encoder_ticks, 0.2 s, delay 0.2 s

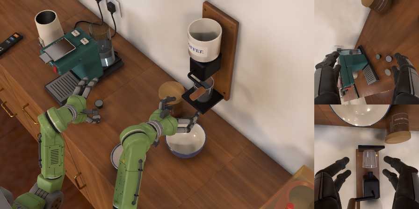R joints -33 42 9 83 132 83 84, 750 116 225, 91 14 -40, -15 99 0, 81, tips 18 -49 147, 18 49 147, -18 49 147, -18 -49 147. L joints 19 9 28 122 127 130 147, 563 388 195, 73 36 -58, -42 -42 -80, 126, tips 18 74 147, 18 -74 147, -18 -74 147, -18 74 147. Torso joints 625. Camera 155 -525 1451, 36 47 -80, 75 -66 -5
1673,2521,2150,2994,3554,2994,3009,81,18,-49,147,18,49,147,-18,49,147,-18,-49,147,2266,2147,2370,3433,3496,3524,3722,126,18,74,147,18,-74,147,-18,-74,147,-18,74,147,625

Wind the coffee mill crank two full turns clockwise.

1610,2499,2215,3050,3363,3170,2979,82,18,-49,147,18,49,146,-18,49,147,-18,-49,147,2265,2147,2369,3432,3496,3523,3723,126,18,74,147,18,-74,147,-18,-74,147,-18,74,147,625
